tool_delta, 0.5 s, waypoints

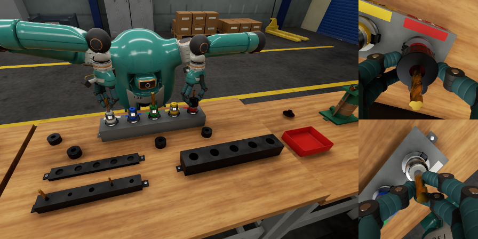R -263 395 571, -9 100 0, -87 -8 49, 0, tips 0 -8 146, 12 12 147, -12 2 144. L 79 425 662, 0 100 -1, 85 1 53, 37, tips 0 28 144, 12 -27 146, -12 -26 146. Base. Camera 549, 2 63 78, 100 -3 0

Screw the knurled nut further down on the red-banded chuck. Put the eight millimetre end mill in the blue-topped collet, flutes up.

R500500503t500504498i500492497m500499500 L500500500500500499485t500485496i500512497m500512497 B500500500
